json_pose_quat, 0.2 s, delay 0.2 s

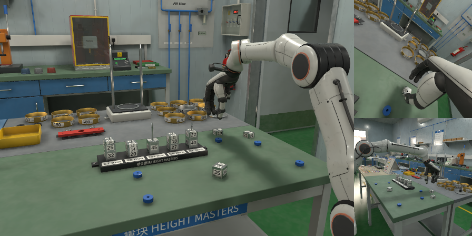R 807 -72 882, -2 1 -100, 100 -2 -2, 49, tips 21 32 177, 33 102 178, 9 102 177, -14 57 94, -30 55 85. Base. Camera -243 532 1219, 89 -36 -29, -38 -93 1
{"arm": {"position": [0.807, -0.072, 0.882], "rotation": [0.011, -0.713, -0.701, 0.001], "gripper": 0.049, "thumb": [0.021, 0.032, 0.177], "index": [0.033, 0.102, 0.178], "middle": [0.009, 0.102, 0.177], "ring": [-0.014, 0.057, 0.094], "little": [-0.030, 0.055, 0.085]}, "base": [0.000, 0.000, 0.000]}

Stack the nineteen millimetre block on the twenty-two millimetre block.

{"arm": {"position": [0.817, -0.093, 0.841], "rotation": [0.007, -0.716, -0.698, -0.001], "gripper": 0.050, "thumb": [0.021, 0.031, 0.177]}}
